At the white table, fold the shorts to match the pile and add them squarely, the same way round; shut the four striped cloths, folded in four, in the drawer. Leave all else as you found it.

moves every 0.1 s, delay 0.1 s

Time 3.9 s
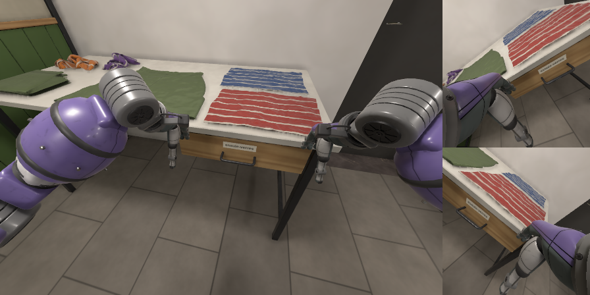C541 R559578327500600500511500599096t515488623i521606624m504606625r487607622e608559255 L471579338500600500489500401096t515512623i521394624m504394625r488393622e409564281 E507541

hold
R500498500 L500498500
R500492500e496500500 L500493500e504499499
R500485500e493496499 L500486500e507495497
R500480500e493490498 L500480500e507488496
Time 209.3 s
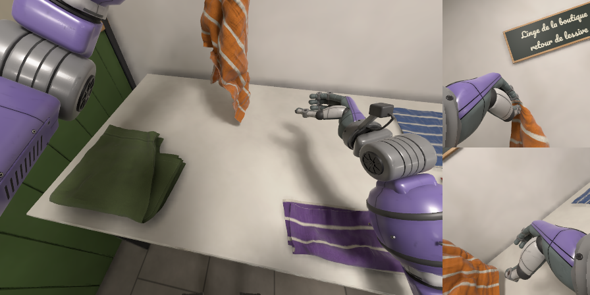C552 R558572342434534566571500571057t515511624i521583625m504583625r487583621e590594229 L505493380539570560498565424000t516455621i521443624m504444623r488445621e443530301 E500552

hold
hold
hold
hold
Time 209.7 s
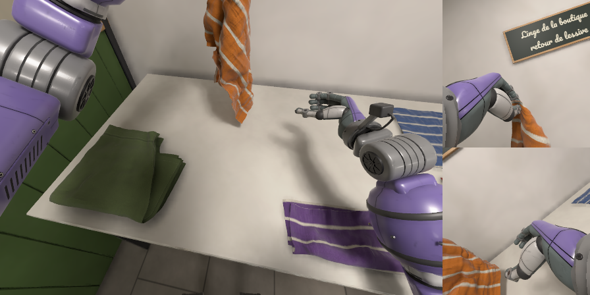C552 R558572342434534566571500571057t515511624i521583625m504583625r487583621e590594229 L505493380539570560498565424000t516455621i521443624m504444623r488445621e443530301 E500552

hold
hold
hold
hold
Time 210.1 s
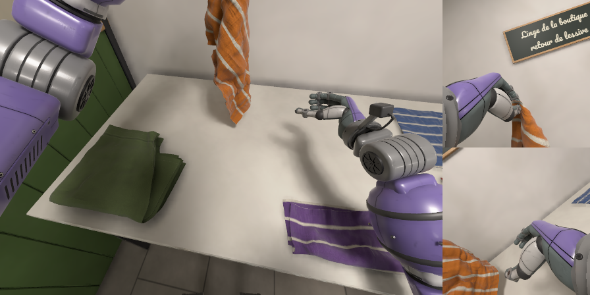C552 R558572342434534566571500571057t515511624i521583625m504583625r487583621e590594229 L505493380539570560498565424000t516455621i521443624m504444623r488445621e443530301 E500552

hold
hold
hold
hold
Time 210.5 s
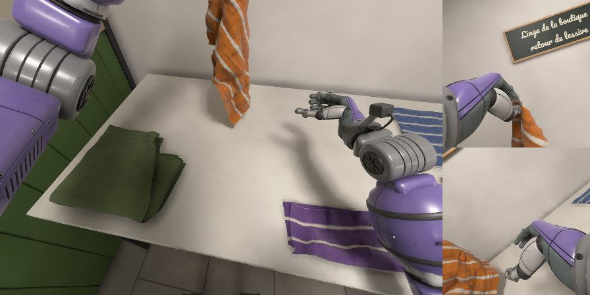C552 R558572342434534566571500571057t515511624i521583625m504583625r487583621e590594229 L505493380539570560498565424000t516455621i521443624m504444623r488445621e443530301 E500552

hold
hold
hold
hold
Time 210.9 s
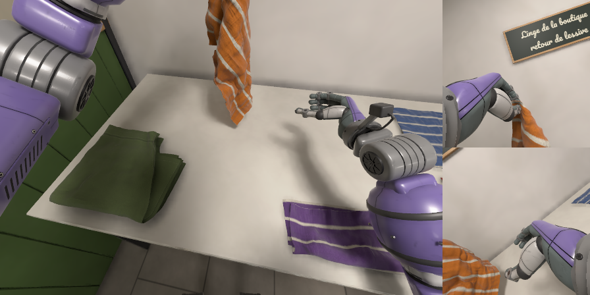C552 R558572342434534566571500571057t515511624i521583625m504583625r487583621e590594229 L505493380539570560498565424000t516455621i521443624m504444623r488445621e443530301 E500552

hold
hold
hold
hold
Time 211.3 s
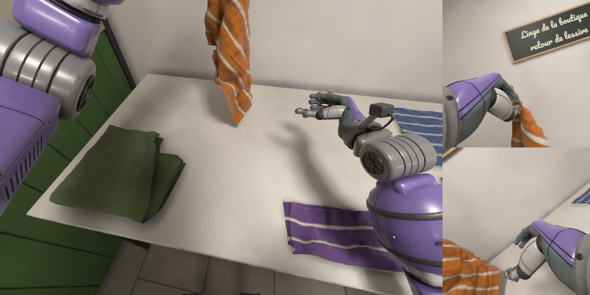C552 R558572342434534566571500571057t515511624i521583625m504583625r487583621e590594229 L505493380539570560498565424000t516455621i521443624m504444623r488445621e443530301 E500552

hold
hold
hold
hold
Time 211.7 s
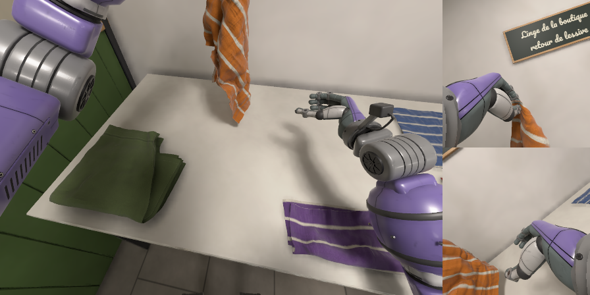C552 R558572342434534566571500571057t515511624i521583625m504583625r487583621e590594229 L505493380539570560498565424000t516455621i521443624m504444623r488445621e443530301 E500552

hold
hold
hold
hold
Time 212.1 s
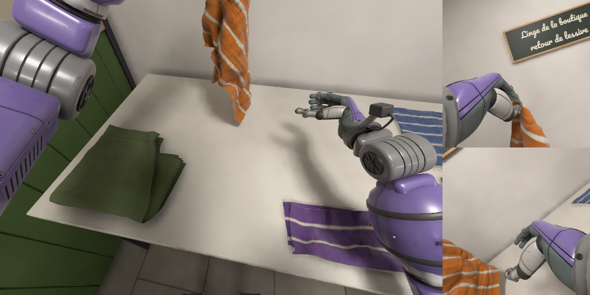C552 R558572342434534566571500571057t515511624i521583625m504583625r487583621e590594229 L505493380539570560498565424000t516455621i521443624m504444623r488445621e443530301 E500552

hold
L499500500500498499500
L497501500500495497500
L496501500499493495500
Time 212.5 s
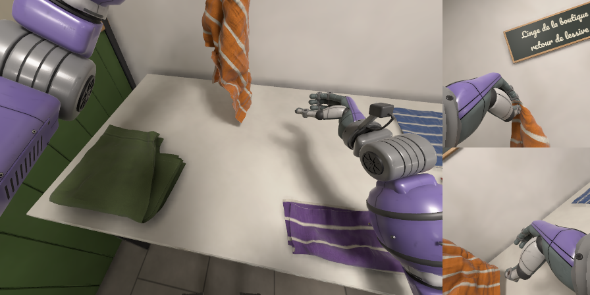C552 R558572342434534566571500571057t515511624i521583625m504583625r487583621e590594229 L504493380539570560499566424000t516455621i521443624m504444623r488445621e443530301 E500552

L495501500498491494500
L495501500498490494500
L495501500498490493500
L495501500498490493500
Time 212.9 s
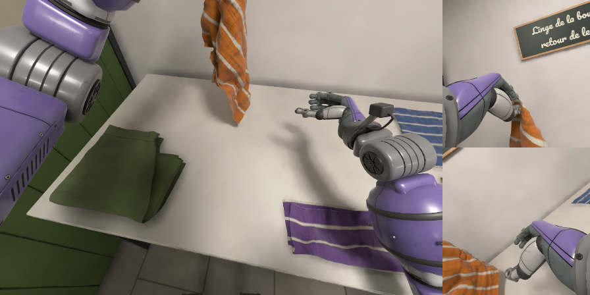C552 R558572342434534566571500571057t515511624i521583625m504583625r487583621e590594229 L502494380537568563514563424000t516455621i521443624m504444623r488445621e444532302 E500552

L495501500499490494500
L494501500499490494500
L494502501498489493500
L495502501498490493500
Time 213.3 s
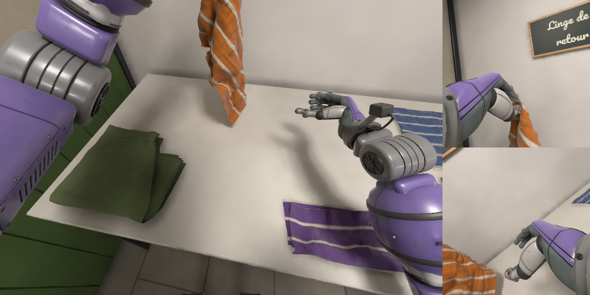C552 R558572342434534566571500571057t515511624i521583625m504583625r487583621e590594229 L500494381534566567532559426000t516455621i521443624m504444623r488445621e447533302 E500552

L495501500498490494500
L495501500498490494500
L495501500498490494500
L495501500498489493500
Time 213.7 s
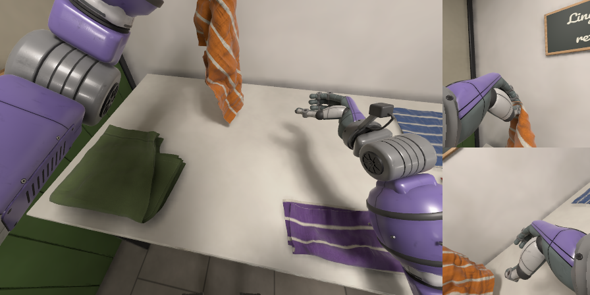C552 R558572342434534566571500571057t515511624i521583625m504583625r487583621e590594229 L497495381530564570548553431000t516455621i521443624m504444623r488445621e451532302 E500552

L495501500499490493500
L495501500499490493500
L494501501500490493500
L495501500501490493500
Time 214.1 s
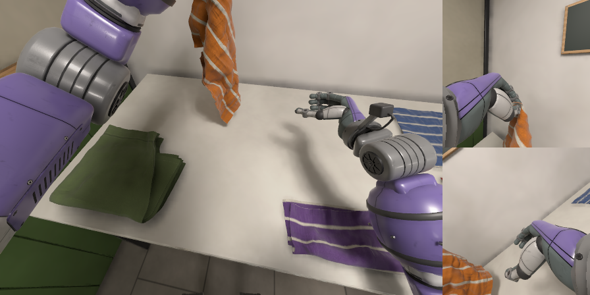C552 R558572342434534566571500571057t515511624i521583625m504583625r487583621e590594229 L495495381526563573564546438000t515455621i521443624m504444623r488445621e454532302 E500552

L495502500501490493500e504498500
L495501500501490494500
L495501500502490493500
L496501499502491493500
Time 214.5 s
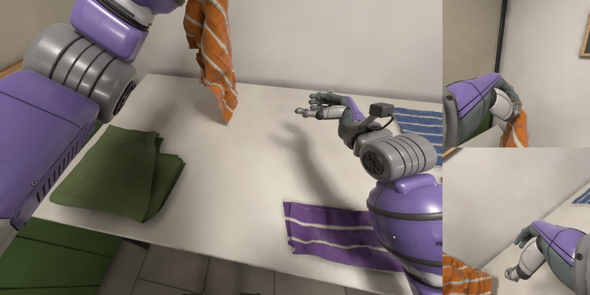C552 R558572342434534566571500571057t515511624i521583625m504583625r487583621e590594229 L492495381521559578577539449000t515455621i521443624m504444623r488445621e457531302 E500552

L495502500501490493500e503497499
L494501500501490493500e500491500
L494501500502490493500e501493500
L495501500502491493500e502493500
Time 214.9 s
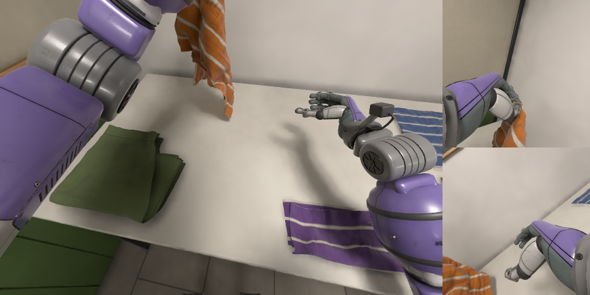C552 R558572342434534566571500571057t515511624i521583625m504583625r487583621e590594229 L490496381515555582587531462000t515455621i521443624m504444623r488445621e458529302 E500552

L496501500501491493500e501489500
L495501499501490493500e501488500
L495502500501490493500e500489499
L496501500501491493500e502488499
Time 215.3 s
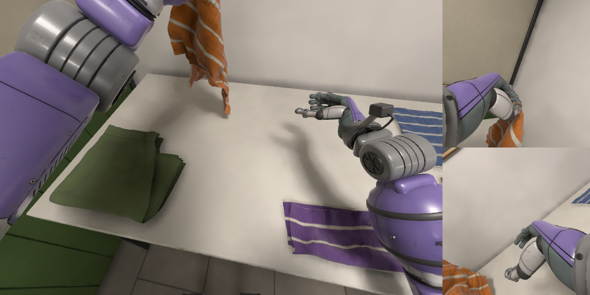C552 R558572342434534566571500571057t515511624i521583625m504583625r487583621e590594229 L487496381509552585595522477000t515455621i521443624m504444623r488445621e459525302 E500552

L495500500502490493500e504488499
L495501500502490493500e502489498
L495501500501491493500e502488498
L495501500501491492500e504488498
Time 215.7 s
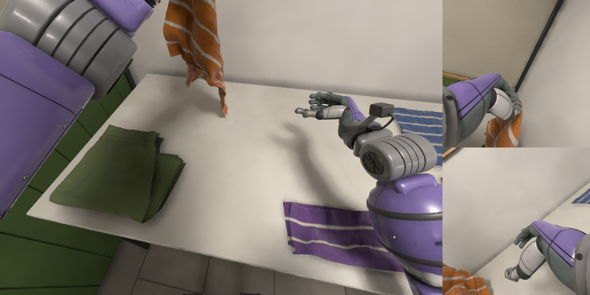C552 R558572342434534566571500571057t515511624i521583625m504583625r487583621e590594229 L485497381502549587599512491000t515455621i521443624m504444623r488445621e460520301 E500552

L496502500501491493500e505488498
L497501500501492494500e506489498
L497500500501494496500
hold
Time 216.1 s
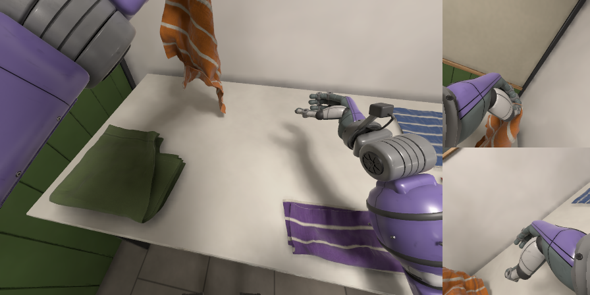C552 R558572342434534566571500571057t515511624i521583625m504583625r487583621e590594229 L483497381495547588600502504000t515455621i521443624m504444623r488445621e462515301 E500552

L499500500500499499500
hold
hold
hold
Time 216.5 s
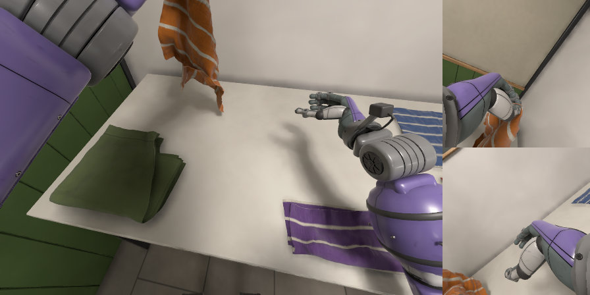C552 R558572342434534566571500571057t515511624i521583625m504583625r487583621e590594229 L482497381494547588600500507000t515455621i521443624m504444623r488445621e463515300 E500552

hold
hold
hold
hold
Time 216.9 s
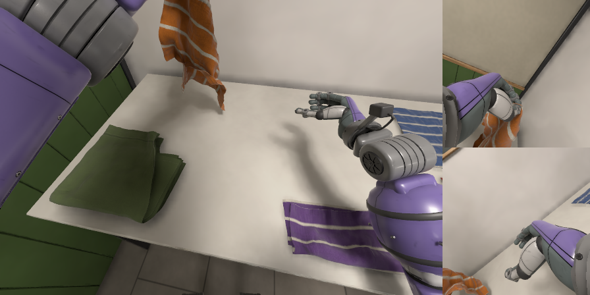C552 R558572342434534566571500571057t515511624i521583625m504583625r487583621e590594229 L482497381494547588600500507000t515455621i521443624m504444623r488445621e463515300 E500552

hold
hold
hold
hold
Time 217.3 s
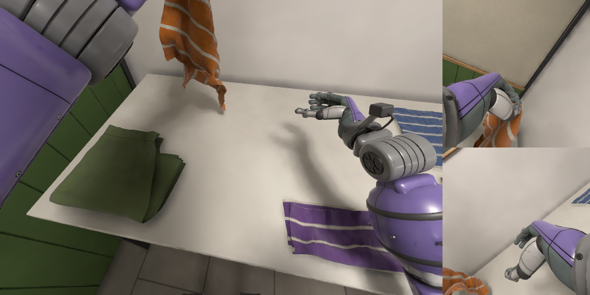C552 R558572342434534566571500571057t515511624i521583625m504583625r487583621e590594229 L482497381494547588600500507000t515455621i521443624m504444623r488445621e463515300 E500552

hold
hold
hold
hold
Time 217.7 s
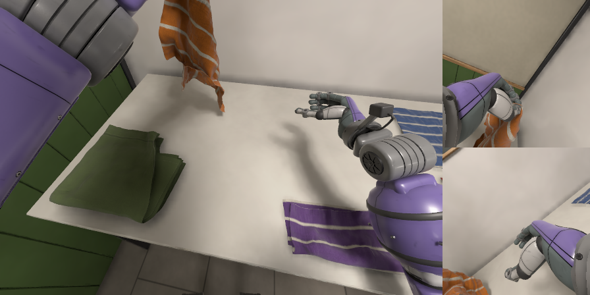C552 R558572342434534566571500571057t515511624i521583625m504583625r487583621e590594229 L482497382494547588600500507000t515455621i521443624m504444623r488445621e463515300 E500552

hold
hold
hold
hold
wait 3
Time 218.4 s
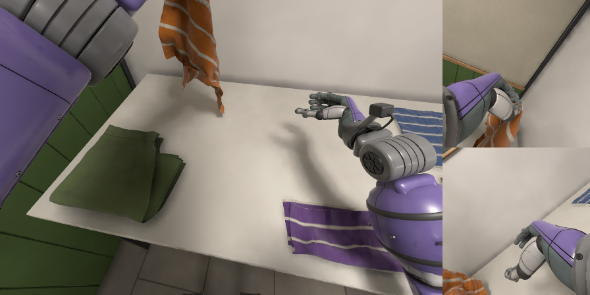C552 R558572342434534566571500571057t515511624i521583625m504583625r487583621e590594229 L482497382494547588600500507000t515455621i521443624m504444623r488445621e463515300 E500552

hold
hold
hold
hold
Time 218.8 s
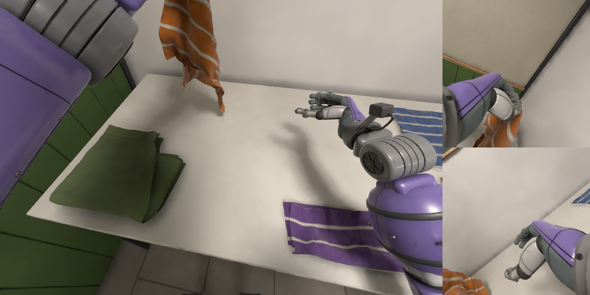C552 R558572342434534566571500571057t515511624i521583625m504583625r487583621e590594229 L482497382494547588600500507000t515455621i521443624m504444623r488445621e463515300 E500552

hold
hold
hold
hold
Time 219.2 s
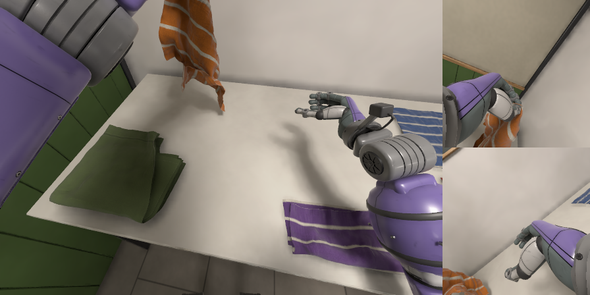C552 R558572342434534566571500571057t515511624i521583625m504583625r487583621e590594229 L482497382494547588600500507000t515455621i521443624m504444623r488445621e463515300 E500552

hold
hold
hold
hold
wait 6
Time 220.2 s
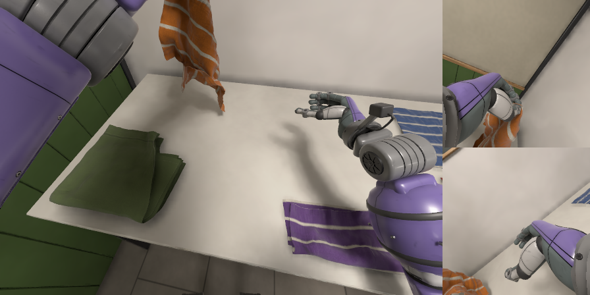C552 R558572342434534566571500571057t515511624i521583625m504583625r487583621e590594229 L482497382494547588600500507000t515455621i521443624m504444623r488445621e463515300 E500552

hold
hold
hold
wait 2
R493501501
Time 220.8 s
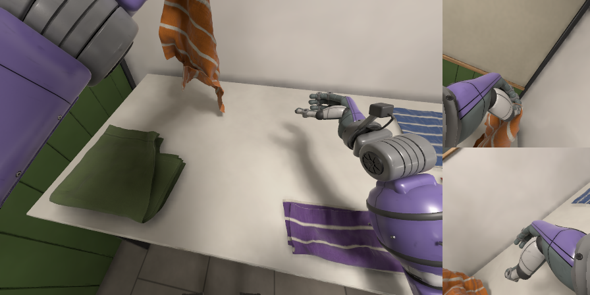C552 R558572342434534566571500571057t515511624i521583625m504583625r487583621e590594229 L482497382494547588600500507000t515455621i521443624m504444623r488445621e463515300 E500552

R485502503501502501500i500499500
R476504504502503502500e474514507
R469505505502503502500t500501500r500499500e467516507
R466505506502504502500m500499500e461516507
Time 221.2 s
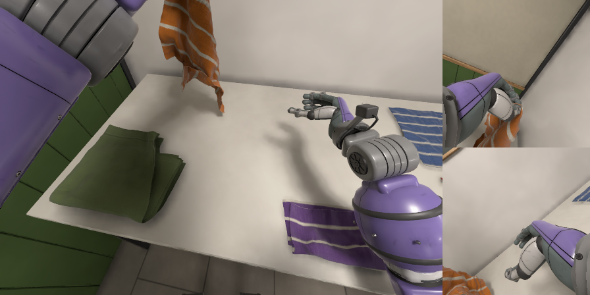C552 R552573343435532568572500569057t515511624i521583625m504583625r487583621e584598231 L482497381494547588600500507000t515455621i521443624m504444623r488445621e463515300 E500552

R467505506503504502500i500499500e458514506
R466506505502504502500e461511504
R466505505502504502500r500499500e472506505
R467504505502504502500t501505500i500497500m500498500e481503507
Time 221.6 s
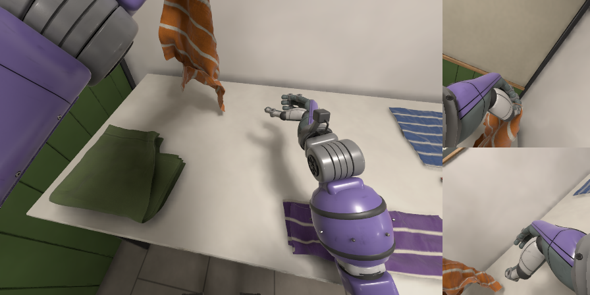C552 R538575345438528573576500565055t515511624i521582625m504582625r487583621e567603233 L482497381494547588600500507000t515455621i521443624m504444623r488445621e463515300 E500552

R468505505502503502500t500501500i500499500m500499500e485502508
R467506506503503502500t500505500i500497500m500498500e486501509
R466506506503504502500t500499500i499500500m500499500r500499500e486500511
R467505506502504501500t500499500i500501500e486499513
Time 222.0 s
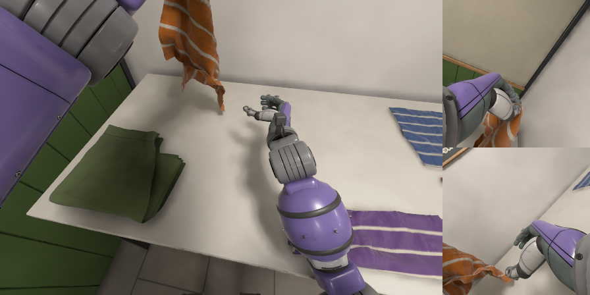C552 R523577348441524577580500561051t515514624i521580625m504581625r487582622e559604237 L482497381494547588600500507000t515455621i521443624m504444623r488445621e463515300 E500552

R466504507502503501500i500501500e487497516
R467504509502503501500e488496520
R468504510501504501500t500501500r500499500e488495523
R468503511501504501500t500501500i500499500e488493525
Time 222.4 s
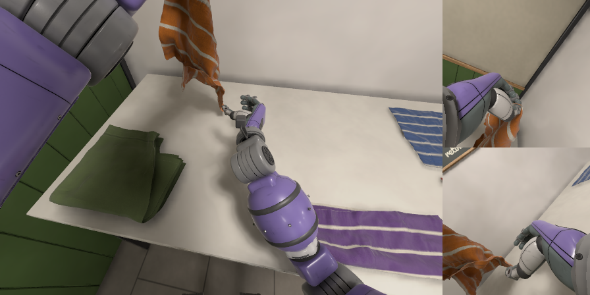C552 R509579351445520581583499556051t515514624i521580625m504580625r487581622e553604244 L482497381494547588600500507000t515455621i521443624m504444623r488445621e463515300 E500552

R468503511502504501500e482492522
R468504511501504501500i500499500m500499500e474493516
R467503511501504501500r500499500e474492517
R467503511501503501500i500499500m500499500e480489523
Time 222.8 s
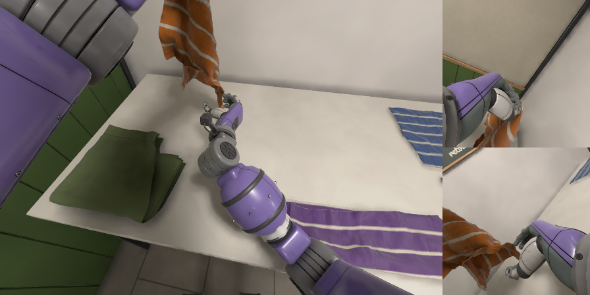C552 R495580356451517585586500550050t515514624i521580625m504580625r487580622e545601253 L482497381494547588600500507000t515455621i521443624m504444623r488445621e463515300 E500552

R468503511501503501500i501500500r500499500e484485527
R470503512501504501500t500505500i500497500m500498500e485482529
R472503515501503501500t500502500i500498500r500498500e484479529
R477505521t500504500i500498500e487476530
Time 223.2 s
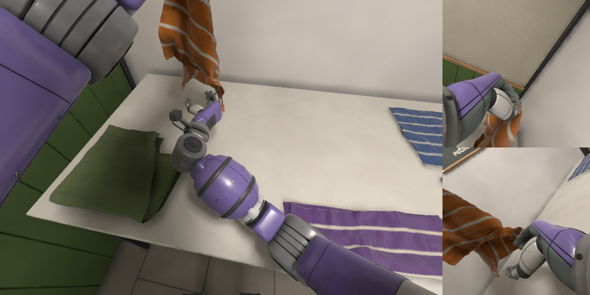C552 R481581361455514588589500545048t515515625i521579625m504579625r487579622e536594264 L482497381494547588600500507000t515455621i521443624m504444623r488445621e463515300 E500552

R483505526500500500500t501508499i500495500m500497500r500498500e490475529
R489504523t500500499i500499500m500499500e492478524 L501501500
R492502517t500497500e494482518
R497501509e497490510
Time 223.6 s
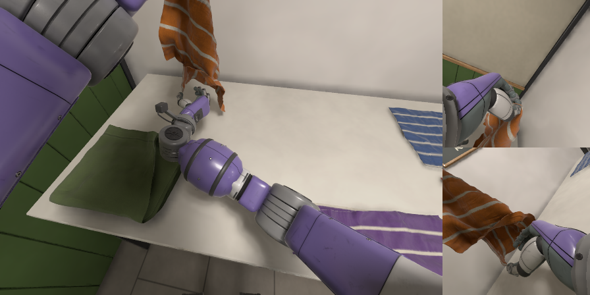C552 R473583371456513589590500544038t516522624i521574625m504576625r487577622e531584276 L482497381494547588600500507000t515455621i521443624m504444623r488445621e463515300 E500552

hold
hold
hold
hold
hold
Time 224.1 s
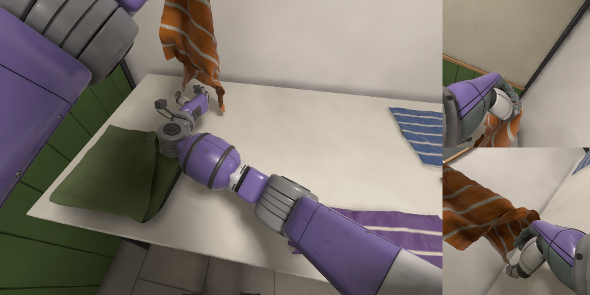C552 R472584373456514589590500544044t515517624i521576625m504576625r487577622e531582278 L483497381494547588600500507000t515455621i521443624m504444623r488445621e463515300 E500552

R498501504500500499500t500501500
R496501508500499497500r500498500e497491508
R494501512501498496500t500505500i500497500m500498500e497486513
R493502515501498495500t500502500i500498500r500498500e494482514
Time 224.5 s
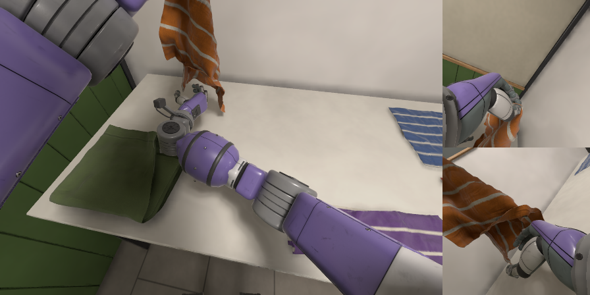C552 R471584376456515589589497545043t515518624i521576625m504576625r487576622e530580280 L483497381494547588600500507000t515455621i521443624m504444623r488445621e463515300 E500552

R492503516501498494500t500505500i500497500e490482512
R492502517501498494500t500501500m500498500r500498500e486485506
R494502515501498495500t500503500i500498500r500498500e485492500
R495501511501498496500t500499500i500499500m500498500e486495497
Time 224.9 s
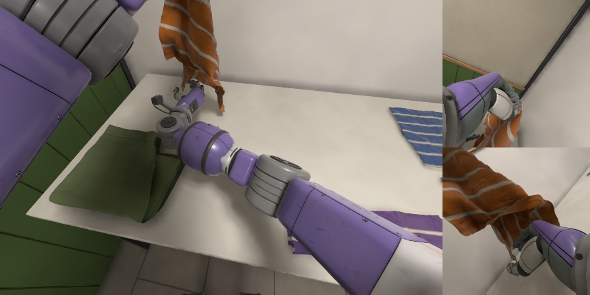C552 R468585383455516588587489547036t515522624i521573625m504574625r487574622e526573284 L483497381494547588600500507000t515455621i521443624m504444623r488445621e463515300 E500552

R497502505t500499500m500499500
hold
hold
Rt500503500i500498500m500497500r500497500
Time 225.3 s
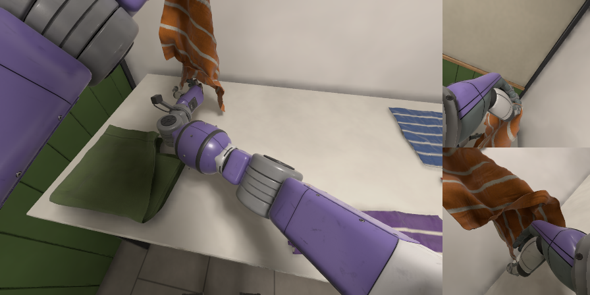C552 R467586385454517587586487549036t515521624i521572625m504572625r487573622e522571283 L483497381494547588600500507000t515455621i521443624m504444623r488445621e463515300 E500552

Rm500499500r500494500
Rt500509498i500495499m500498499r500494500
Rt500502500i500499500m500499500r500498500
Rt500506499i500497500m500497500r500497500
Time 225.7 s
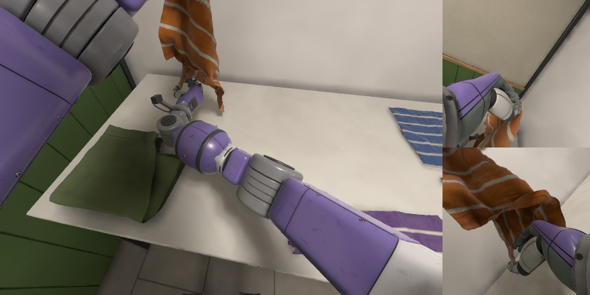C552 R467586385454517587586487549027t515527624i521568625m504570625r487567622e522571283 L483497381494547588600500507000t515455621i521443624m504444623r488445621e463515300 E500552

Rt500499501i500499501r500501500
Rt500503500i500498500m500499500r500497500
Rt500498501m500499500r500501500
Rt500504499i500497499m500498500r500495500
Rt500501500i500498500r500499500
Rt500502500i500499500m500499500r500497500
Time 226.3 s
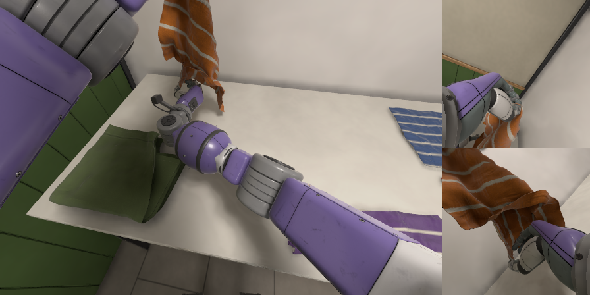C552 R467586385454517587586487549021t515530624i521565625m504567625r487564622e522571283 L482497381494547588600500507000t515455621i521443624m504444623r488445621e463515300 E500552

Rt500507498i500497499m500499499r500498500
Rt501514496i500493498m500496499
Rt501514496i500492498m500496499r500498500
hold
Rt500505498i500496499m500497499r500498500
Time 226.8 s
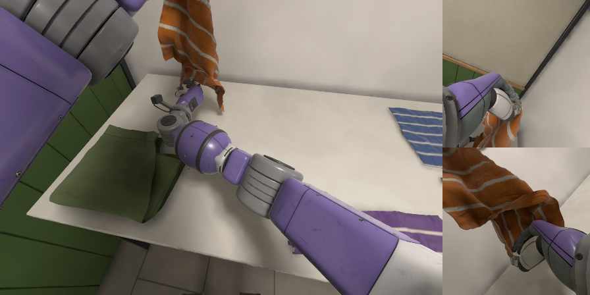C552 R467586385454517587586487549004t516542621i521558623m504563624r487561622e522571283 L483497381494547588600500507000t515455621i521443624m504444623r488445621e463515300 E500552

Rt500504499r500498500
Rm500498500r500498500
Rt501504499i499496499
Rt501505499i499495499m500498500r500498500
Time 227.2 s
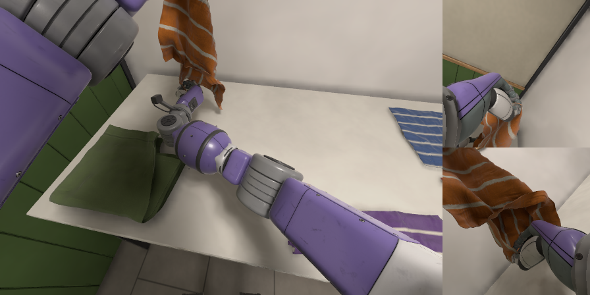C552 R467586385454517587586487549000t516544620i521558623m504560623r487559622e522571283 L483497381494547588600500507000t515455621i521443624m504444623r488445621e463515300 E500552

hold
Ri500494499m500498500r500498500
Rt501506498m500498500r500498500
Ri500493498
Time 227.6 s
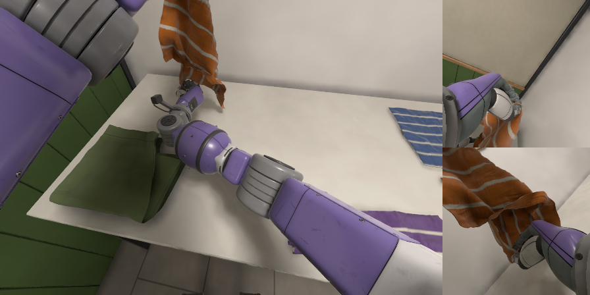C552 R467586385454517587586487549000t516545621i521557624m504558623r487557622e522571283 L483497381494547588600500507000t515455621i521443624m504444623r488445621e463515300 E500552

Rt501507498m500498500r500498500
Ri499493498
hold
Rt501508497i499491497m500498500r500499500
